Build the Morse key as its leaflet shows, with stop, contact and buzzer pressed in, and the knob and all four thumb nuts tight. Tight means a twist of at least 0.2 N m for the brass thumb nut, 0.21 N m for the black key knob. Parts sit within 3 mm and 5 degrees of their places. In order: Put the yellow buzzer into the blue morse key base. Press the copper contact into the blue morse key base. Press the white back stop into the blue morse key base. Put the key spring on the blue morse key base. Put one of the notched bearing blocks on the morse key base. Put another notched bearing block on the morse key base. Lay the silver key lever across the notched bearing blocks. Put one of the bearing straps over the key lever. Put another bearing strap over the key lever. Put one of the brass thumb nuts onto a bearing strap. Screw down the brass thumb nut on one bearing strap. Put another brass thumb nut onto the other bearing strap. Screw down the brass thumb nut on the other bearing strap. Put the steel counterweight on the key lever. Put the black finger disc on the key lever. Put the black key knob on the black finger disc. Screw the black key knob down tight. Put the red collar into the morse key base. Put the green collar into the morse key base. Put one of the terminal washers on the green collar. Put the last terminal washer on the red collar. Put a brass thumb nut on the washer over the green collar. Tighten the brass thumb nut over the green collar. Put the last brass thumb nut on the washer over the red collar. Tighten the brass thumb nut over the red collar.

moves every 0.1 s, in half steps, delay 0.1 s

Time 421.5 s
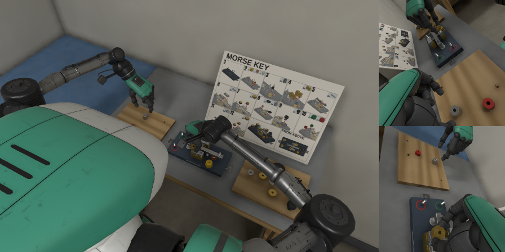C550 R505695388500600500455500589009t515530624i515565626m506545562r489543556l478541551e571645302 L456695435500600500412500548032t515485624i515421626m506456574r490460566l479461559e386636386

R499500498
hold
hold
hold
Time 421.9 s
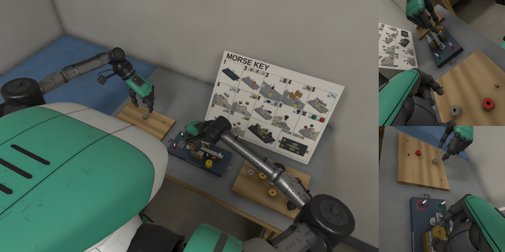C550 R505695388500600500455500589009t514530624i516565626m506545562r489543556l478541551e571645302 L456695435500600500412500548032t515485624i515421626m506456574r490460566l479461559e386636386

R502500499
R502502499
R499504498
R499504498
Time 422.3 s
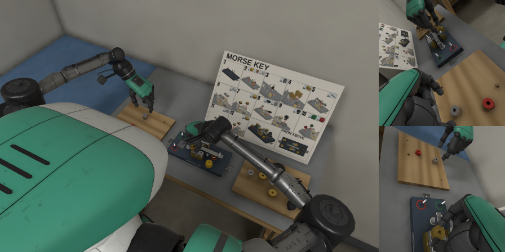C550 R505695388500600500455500589009t514530624i516565626m506545562r489543556l478541551e571646302 L456695435500600500412500548032t515485624i515421626m506456574r490460566l479461559e386636386

R499502498
R501502497t503514496
R499498498
hold
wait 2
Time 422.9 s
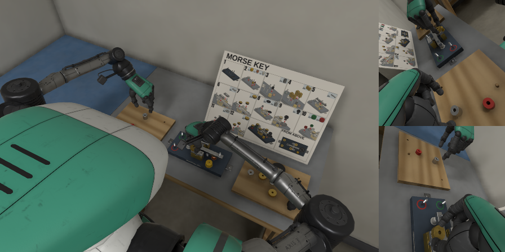C550 R505696388500600500455500589010t514530624i516565626m506545563r489543556l478541551e571646302 L456695435500600500412500548032t515485624i515421626m506456574r490460566l479461559e386636386

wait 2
Rt501507498i501493498m500500501r500500501l500500501
Rt500498500i500503500m500500502
Rt499495500i501504500m500500503r500499502l500499502
Rt495497500i505503500r500499502l501499502
Rt489501500i510499500m500500502r500499502
Rt486506500i513494500m500499502r500500502l501500502
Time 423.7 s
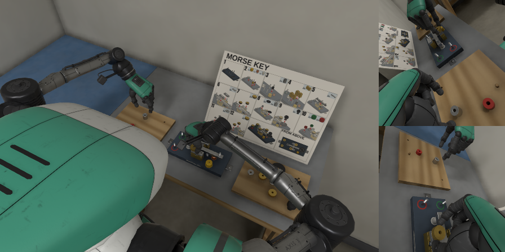C550 R505695388500600500455500589015t509527625i521569626m506545566r490541559l478541553e571646302 L456695435500600500412500548032t515485624i515421626m506456574r490460566l479461559e386636386

Rt488508500i511493500
Rt496508500i504492500r500500501
Rt504510500i497491499m500500501r500500501l500500501
Rt509511499i494489497
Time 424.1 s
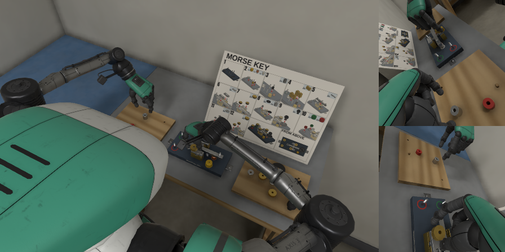C550 R505695388500600500455500589001t499535625i530559626m506544567r490541561l478541555e571646302 L456695435500600500412500548032t515485624i515421626m506456574r490460566l479461559e386636386

Rt510507500i495493498m500500501r500500501
Rm500500501
Rt510505499i495495498
Rt510506498i494495497
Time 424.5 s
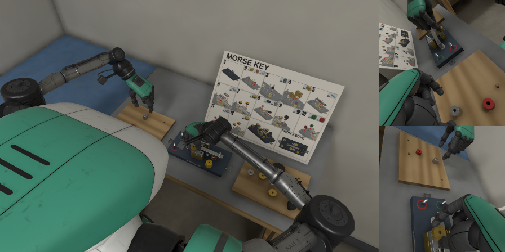C550 R505695388500600500455500589002t502534625i527559626m506544568r490541561l478541556e571646302 L456695435500600500412500548032t515485624i515421626m506456574r490460566l479461559e386636386

Rt511506498i494495497
Rt512507498i494494497
Rt511508497i494493497m500500501
Rt510509497i494492497l500500501
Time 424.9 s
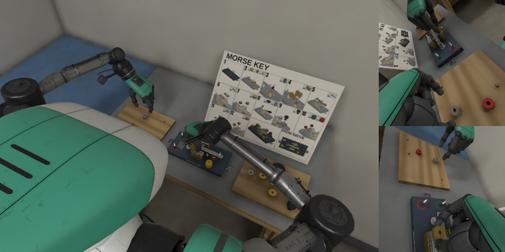C550 R505696388500600500455500589008t510531625i520564626m506544569r490541561l478541556e571646302 L456695435500600500412500548032t515485624i515421626m506456574r490460566l479461559e386636386

Rt509510497
Rt504500500i498500500
Rt502497500i499503500
Rt501496500i499504500
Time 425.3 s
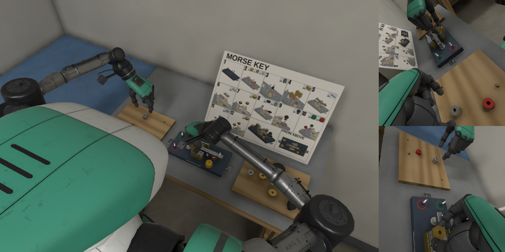C550 R505696388500600500455500589012t515529625i515567626m506544569r490541562l478541556e571646302 L456695435500600500412500548032t515485624i515421626m506456574r490460566l479461559e386636386

Rt497497500i502503500r500500501
Rt491500500i509500500
Rt486504500i514495500
Rt486508500i514492500
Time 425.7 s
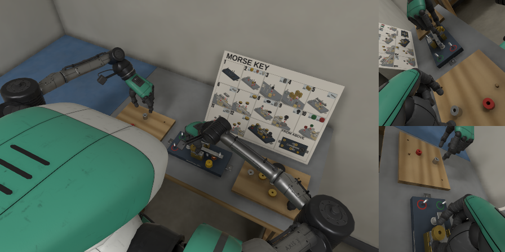C550 R505695388500600500455500589013t507527625i524568626m506544569r490541562l478541557e571646302 L456695435500600500412500548032t515485624i515421626m506456574r490460566l479461559e386636386

Rt492508500i507492500
Rt501509499i500492499
Rt507511499i494490498
Rt509510499i494490498
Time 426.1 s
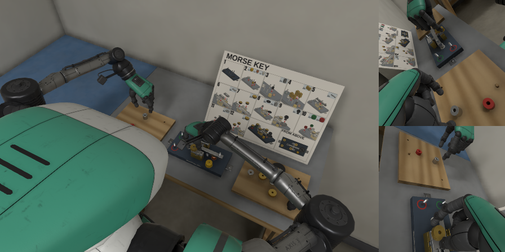C550 R505696388500600500455500589000t500536625i529558625m506544569r490541562l478541557e571646302 L456695435500600500412500548032t515485624i515421626m506456574r490460566l479461559e386636386

Rt509506500i496494498
Ri496495498
R500500500t510506499i495495497
Rt511506498i494495497
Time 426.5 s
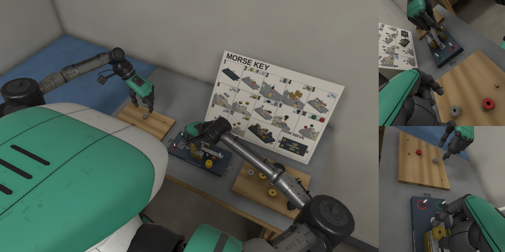C550 R505695388500600500455500589003t502534625i527560626m506544569r490541562l478541557e571646302 L456695435500600500412500548032t515485624i515421626m506456574r490460566l479461559e386636386

Rt512507497i494494497
Rt512507497i494493497
Rt511509497i494492497
Rt509510497i495491497
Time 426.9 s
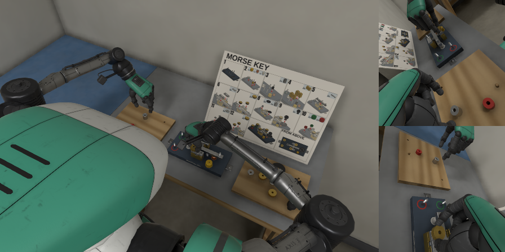C550 R505696388500600500455500589009t511530625i519565626m506544569r490541562l478541557e571646302 L456695435500600500412500548032t515485624i515420626m506456574r490460566l479461559e386636386

Rt507510497
Rt503498500i498501500
Rt502495500i499504500
Rt499496500i500504500
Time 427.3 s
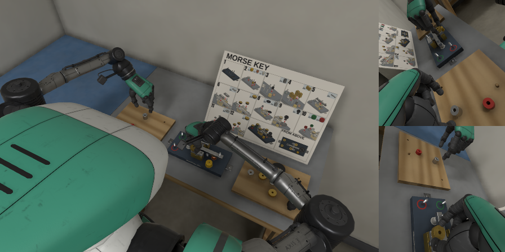C550 R505696388500600500455500589012t516528625i515567626m506544569r490541562l478541557e571646302 L456695435500600500412500548032t515485624i515421626m506456574r490460566l479461559e386636386

Rt493498500i506502500
Rt487503500i512498500
Rt485507500i515493500
Rt489509500i510492500
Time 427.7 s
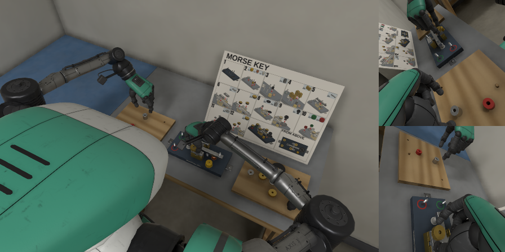C550 R505696388500600500455500589011t503529625i527567626m506544569r490541562l478541557e571646302 L456695435500600500412500548032t515485624i515421626m506456574r490460566l479461559e386636386

Rt498509499i503492499
Rt505510499i496491498
Rt509510499i494490498
Rt509506500i495493499
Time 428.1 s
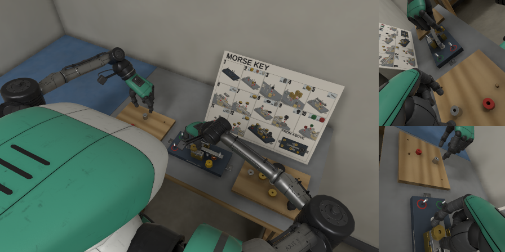C550 R505696388500600500455500589000t500536624i529558625m506544569r490541562l478541557e571646302 L456695435500600500412500548032t515485624i515421626m506456574r490460566l479461559e386636386

Rt509505500i496494498
Rt510505499i496494497
Rt510506498i494495497
Rt511506498i493495497
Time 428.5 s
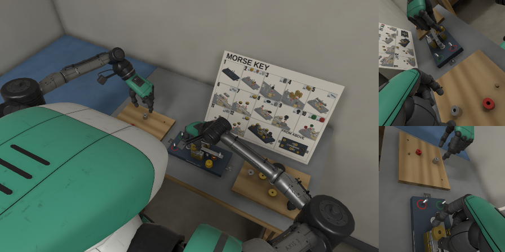C550 R505696388500600500455500589004t504534625i526561626m506544569r490541562l478541557e571646302 L456695435500600500412500548032t515485624i515421626m506456574r490460566l479461559e386636386

Rt511507498i493494498
Rt511508498i494492498
Rt510509497i495491497
Rt508510497i497490497
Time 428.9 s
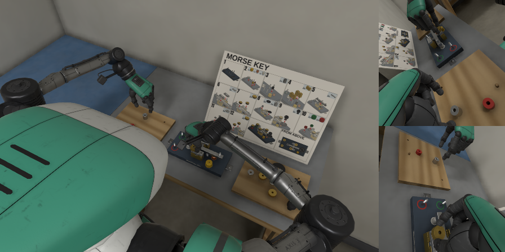C550 R505696388500600500455500589009t512530625i517565626m506544569r490541562l478541557e571646302 L456695435500600500412500548032t515485624i515421626m506456574r490460566l479461559e386636386

Rt504499500i498500500
Rt502496500i499503500
Rt501496500i500504500
Rt496497499i504502499
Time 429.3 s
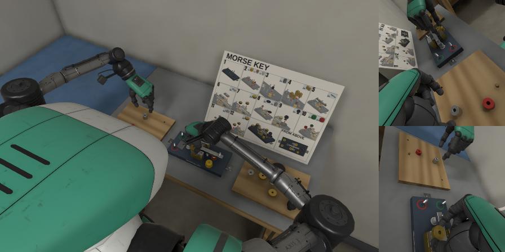C550 R505696388500600500455500589014t516527625i515568626m507544569r490541562l478541557e571646302 L456695435500600500412500548032t515485624i515421626m506456574r490460566l479461559e386636386

Rt489501500i510499500
Rt485505500i514495500
Rt486508500i513493500
Rt494509499i506492499
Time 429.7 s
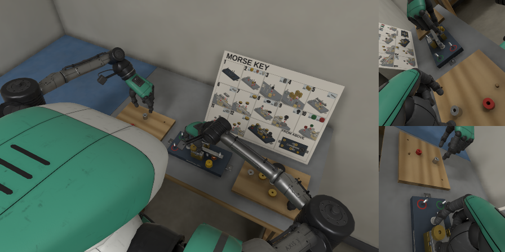C550 R505696388500600500455500589009t500530625i530564626m506544569r490541562l478541557e571646302 L456695435500600500412500548032t515485624i515421626m506456574r490460566l479461559e386636386

Rt502510500i498491499
Rt508510499i494490498
Rt510507500
Ri496494498
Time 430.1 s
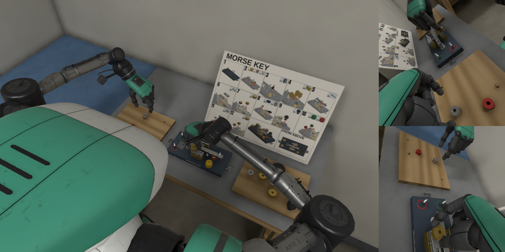C550 R505696388500600500455500589000t500536625i528558626m506544569r490541562l478541557e571646302 L456695435500600500412500548032t515485624i515420626m506456574r490460566l479461559e386636386

Rt510505500i496494498
Rt510505499i494495498
Rt511506498i494495497
Rt511507498i493494497
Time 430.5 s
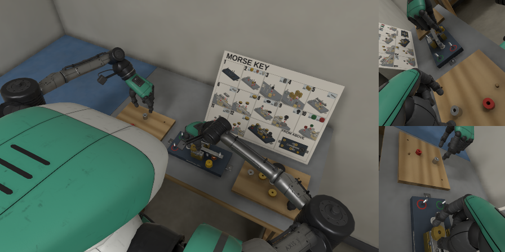C550 R505696388500600500455500589005t505533625i525562626m506544569r490541562l478541557e571646302 L456695435500600500412500548032t515485624i515421626m506456574r490460566l479461559e386636386

Rt512508497i494493497
Rt511509497i494492497
Rt510510497
Rt505500500i497500500
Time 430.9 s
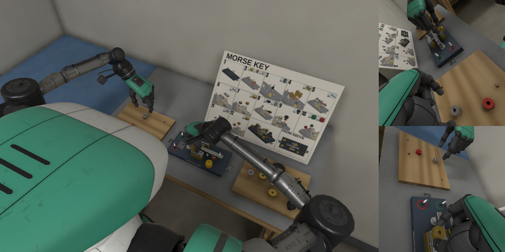C550 R505696388500600500455500589009t513530625i516565626m506544569r490541562l478541557e571646302 L456695435500600500412500548032t515485624i515421626m506456574r490460566l479461559e386636386

Rt502497500i498502500
Rt502495500i499504500
Rt498497500i501503500
Rt492499500i507500500
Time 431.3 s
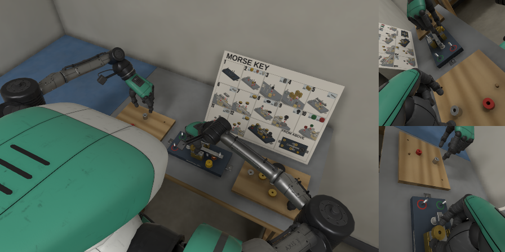C550 R505696388500600500455500589015t516526625i515569626m506544569r490541562l478541557e571646302 L456695435500600500412500548032t515485624i515421626m506456574r490460566l479461559e386636386

Rt486504500i513496500
Rt485507500i514493500
Rt491509499i509492499
Rt499509499i501492499
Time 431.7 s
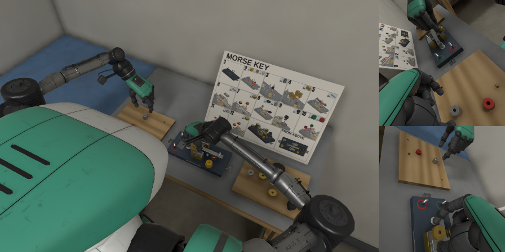C550 R505696388500600500455500589006t499532625i531563626m506544569r490541562l478541557e571646302 L456695435500600500412500548032t515485624i515420626m506456574r490460566l479461559e386636386

Rt506510499i496490498
Rt508510499i494490498
Rt509506500i495494498
Rt509505500
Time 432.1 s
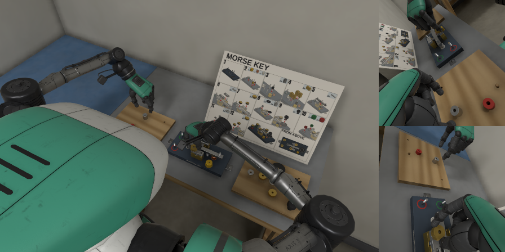C550 R505696388500600500455500589000t501536624i528558626m506544569r490541562l478541557e571646302 L456695435500600500412500548032t515485624i515421626m506456574r490460566l479461559e386636386

Rt510505499i495495497
Rt511506499i495495498
Rt512506498i494494498
Rt511507498i493493498
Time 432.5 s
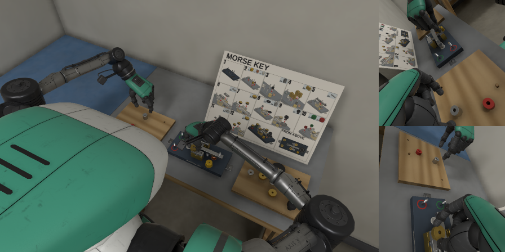C550 R505696388500600500455500589006t506532625i524562626m506544569r490541562l478541557e571646302 L456695435500600500412500548032t515485624i515421626m506456574r490460566l479461559e386636386

Rt511508497i494492497
Rt510509497i495491497
Rt508510497
Rt503499500i498501500
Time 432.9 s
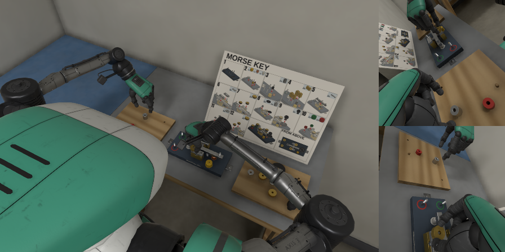C550 R505696388500600500455500589009t515530625i515565626m506544569r490541562l478541557e571646302 L456695435500600500412500548032t515485624i515420626m506456574r490460566l479461559e386636386

Rt501496500i499504500
Rt500496500
Rt495497500i505502500
Rt488501500i511498500
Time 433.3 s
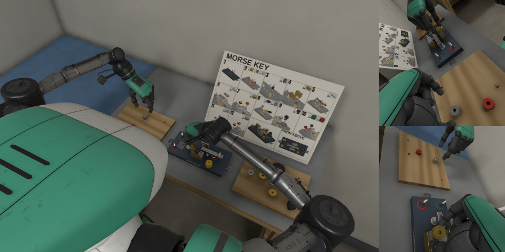C550 R505696388500600500455500589015t514526625i516569626m506544569r490541562l478541557e571646302 L456695435500600500412500548032t515485624i515420626m506456574r490460566l479461559e386636386

Rt485506500i515494500
Rt487508499i512493499
Rt495509499i504492499
Rt503510499i497491498
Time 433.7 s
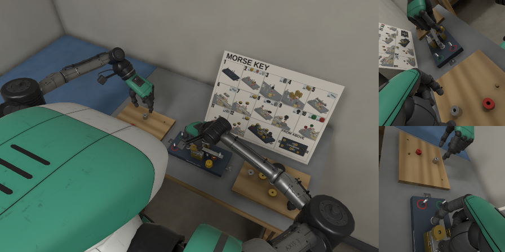C550 R505696388500600500455500589004t498533624i531562626m506544569r490541562l478541557e571646302 L456695435500600500412500548032t515485624i515421626m506456574r490460566l479461559e386636386

Rt509510500i494490498
Rt510506500
Ri496494498
Rt509505499i495495498
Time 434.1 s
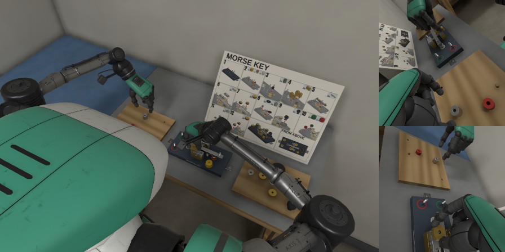C550 R505695388500600500455500589001t502536625i528559626m506544569r490541562l478541557e571646302 L456695435500600500412500548032t515485624i515421626m506456574r490460566l479461559e386636386

Rt510505499i494495498
Rt511506498i494495497
Rt512507498i494494497
Rt511508497i494493497
